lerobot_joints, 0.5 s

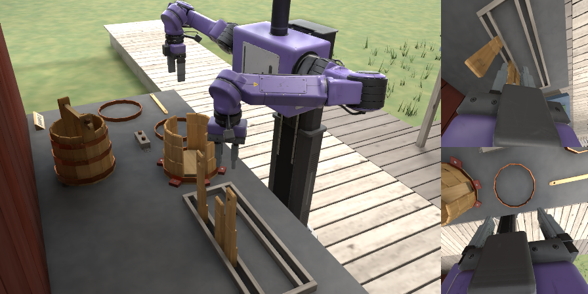R joints 136 77 67 138 -26 -121 111, 329 -249 1053, 0 0 -100, -16 -99 0, 94. L joints 123 62 63 102 -39 -110 -63, 496 318 1024, 0 -1 -100, -72 70 0, 30. Torso joints 732. Base. Camera 1002 1007 1595, -49 -70 -52, -82 57 1
{"right_j1.pos": 135.9, "right_j2.pos": 77.1, "right_j3.pos": 67.4, "right_j4.pos": 137.8, "right_j5.pos": -25.8, "right_j6.pos": -120.8, "right_j7.pos": 110.6, "right_grip.pos": 100, "left_j1.pos": 123.2, "left_j2.pos": 62.5, "left_j3.pos": 63.4, "left_j4.pos": 101.6, "left_j5.pos": -38.9, "left_j6.pos": -110.1, "left_j7.pos": -62.9, "left_grip.pos": 32, "t1.pos": 731.5, "forward.pos": 0.0, "left.pos": 0.0, "turn_left.pos": 0.0}

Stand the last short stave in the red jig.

{"right_j1.pos": 136.0, "right_j2.pos": 77.1, "right_j3.pos": 67.4, "right_j4.pos": 137.8, "right_j5.pos": -25.6, "right_j6.pos": -120.9, "right_j7.pos": 110.7, "right_grip.pos": 100, "left_j1.pos": 118.5, "left_j2.pos": 55.8, "left_j3.pos": 59.5, "left_j4.pos": 81.0, "left_j5.pos": -40.5, "left_j6.pos": -104.7, "left_j7.pos": -46.7, "left_grip.pos": 32, "t1.pos": 731.0, "forward.pos": 0.0, "left.pos": 0.0, "turn_left.pos": 0.0}
